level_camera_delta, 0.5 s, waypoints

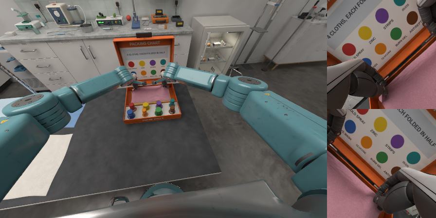R 6 463 555, -2 99 14, -14 -14 98, 0, tips 20 47 121, 21 60 125, 5 38 120. L -176 463 531, -2 99 14, 13 14 -98, 0, tips 15 -49 124, 21 -62 125, 4 -59 124. Base. Head -8 52. Camera 523, 0 79 62, 100 0 0

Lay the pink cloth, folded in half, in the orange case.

R500500499500500500536t494474504i500513501m499534506 L500499500500500500537t500528501i500490501m500486501 B500501500
